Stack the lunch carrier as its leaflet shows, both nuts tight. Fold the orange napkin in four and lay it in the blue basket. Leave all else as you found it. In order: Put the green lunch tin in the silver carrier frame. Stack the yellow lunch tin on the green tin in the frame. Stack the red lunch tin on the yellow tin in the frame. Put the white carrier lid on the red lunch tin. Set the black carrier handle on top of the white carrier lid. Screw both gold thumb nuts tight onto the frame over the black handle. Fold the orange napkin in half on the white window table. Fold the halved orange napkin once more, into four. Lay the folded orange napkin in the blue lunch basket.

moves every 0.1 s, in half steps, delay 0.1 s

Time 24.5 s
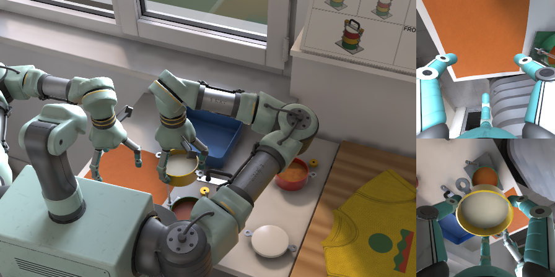C545 R468754480500600500400500503089t500445647i545525647m456525647e534711463 L422770499500600500600500497112t500564647i556468647m445468647e354714514

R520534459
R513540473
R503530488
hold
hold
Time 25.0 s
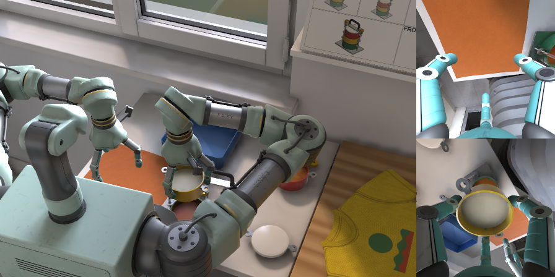C545 R471761474500600499400500504089t500446647i545526647m456525647e538716461 L422770499500600500600500497112t500564647i556468647m445468647e354714514

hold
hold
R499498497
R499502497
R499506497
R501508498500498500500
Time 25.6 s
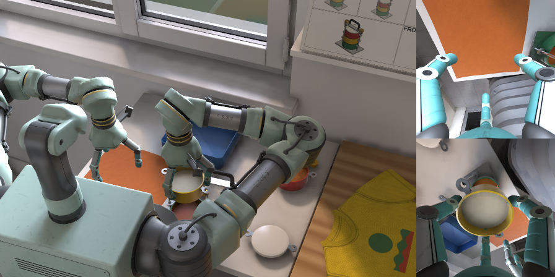C545 R471762474500600499400500504089t500446647i545526647m456525647e538717461 L422770499500600500600500497112t500564647i556468647m445468647e354714514

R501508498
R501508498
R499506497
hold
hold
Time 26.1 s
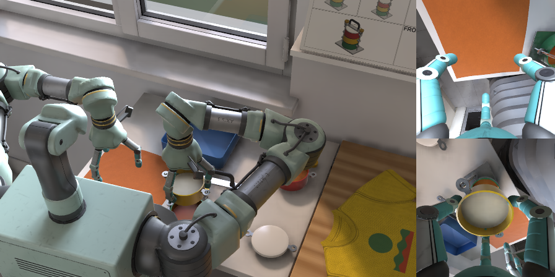C545 R471765474500600499400500503089t500446647i545526647m456525647e538719461 L422770499500600500600500497112t500564647i556468647m445468647e354714514

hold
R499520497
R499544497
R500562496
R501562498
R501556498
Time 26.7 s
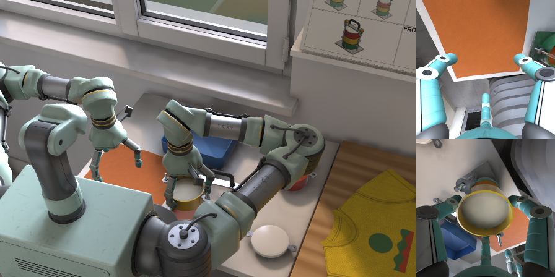C545 R471773474500600499400500503089t500446647i545526647m456525647e538726460 L422771499500600500600500497112t500564647i556468647m445468647e354714514

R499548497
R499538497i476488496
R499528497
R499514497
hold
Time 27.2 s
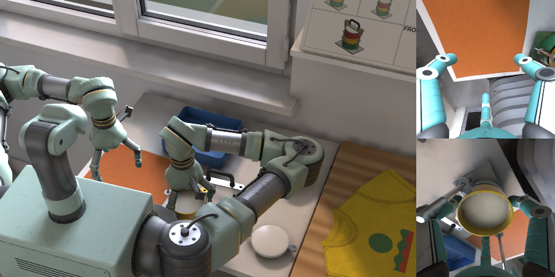C545 R471783474500600499400500503089t500446647i545526647m456525647e538732459 L422770499500600500600500497112t500564647i556468647m445468647e354714514

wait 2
R501498498t500508500i488494499m512494499
Rt500501500i500500501m500500501
Rt500498500i501501500m499501500
Rt500497500i502501500m498501500
Rt500496500i503501500m497501500
Rt500493500i507504500m492505500
Ri508505500m491505500
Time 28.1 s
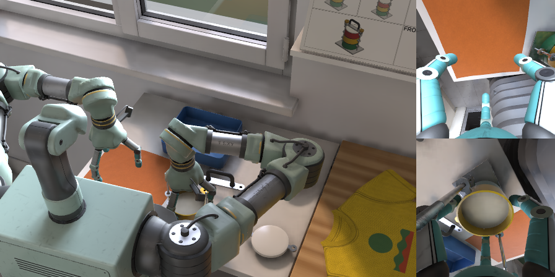C545 R471784474500600499400500503097t500442647i548528647m453527647e539732459 L422771499500600500600500497112t500564647i556468647m445468647e354714514

R499498497t500496500
Rt500498500
hold
hold
hold
R499482497
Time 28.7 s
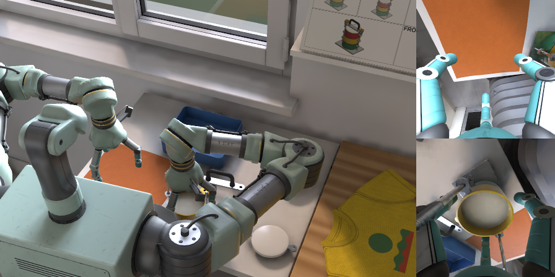C545 R471784474500600499400500503112t500436647i555532647m445532647e538732459 L422770499500600500600500497112t500564647i556468647m445468647e354714514

R501452498
R509422495
R527406491502498501500
R553416482500494500500
R582442473500490500500
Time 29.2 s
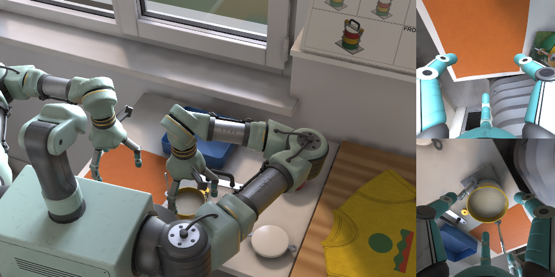C545 R475769473500600500400500502112t500436647i555532647m445532647e542721456 L422771499500600500600500497112t500564647i556468647m445468647e354714514

R604472475500486500500
R614496485500484500500
R612512503500484500500
R605526527501484498500
R598534546501484498500
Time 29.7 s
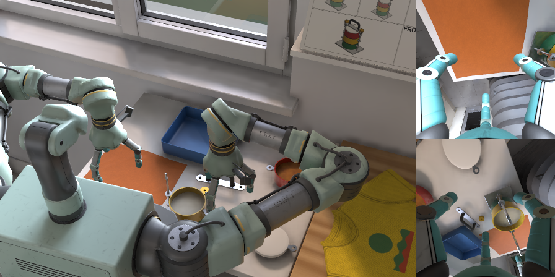C545 R498767471499600500400499491112t500436647i555532647m445532647e556718438 L423770499500600500600500497112t500564647i556468647m445468647e354714514

R592538558501484498500
R589540563500484500500
R588540565501484498500
R587540564501486498500
R583538563501486498500
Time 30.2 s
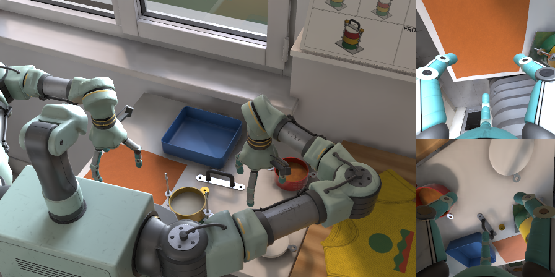C545 R521777486500600499403499478112t500436647i555532647m445532647e561720429 L423770499500600500600500497112t500564647i556468647m445468647e354714514

R577536557503486499500
R569530551503486499500
R550522538
R526510519501496498500
R508502506501498498500
